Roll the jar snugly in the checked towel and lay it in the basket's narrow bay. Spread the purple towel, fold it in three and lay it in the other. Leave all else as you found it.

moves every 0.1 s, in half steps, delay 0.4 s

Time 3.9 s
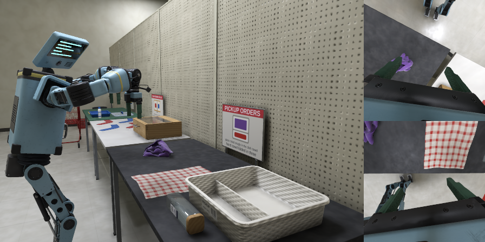C509 R438544588501600500560499420110e392511529 L388536691501600501439500580110e328499735

B511472494
B512470493
L502500500 B512468493
B512468493
B513466493
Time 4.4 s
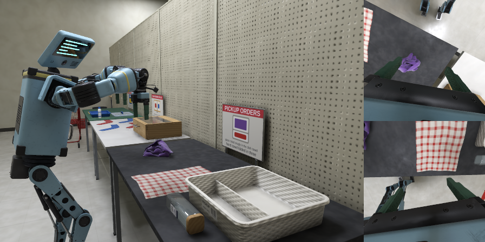C509 R450544577501600500558499419110e403511519 L401536681501600501441500581110e342499726

B513465492
B514464492
B514463492
B514463492
B515462492
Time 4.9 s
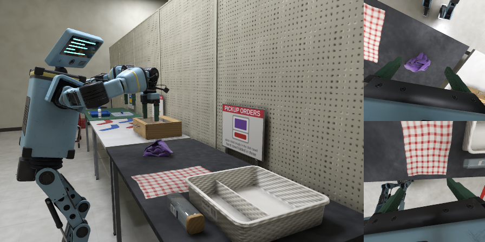C509 R465544562501600500556499417110e416511506 L419536667501600501443500582110e361499714

B515462492
B515461492
B515460491
B515460491
B515460491
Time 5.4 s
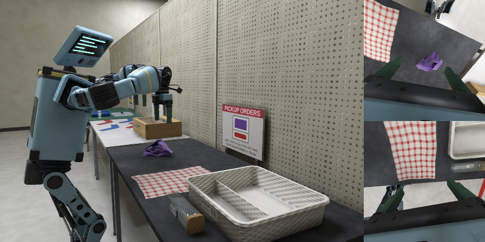C509 R481544544501600500553499415110e430511490 L439536651501600501446500584110e383499700

B515460492
B515461492
B515461491
B515461491
B515462492
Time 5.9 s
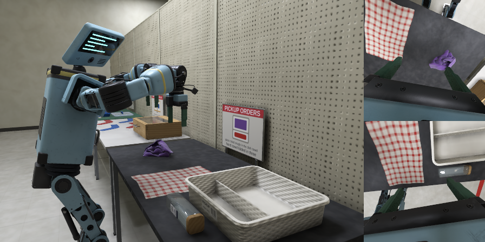C509 R498544525501600500550499414110e445511472 L459536633501600501449500586110e405499684

B515462492
B514463492
B514464492
B513466492
B513467493
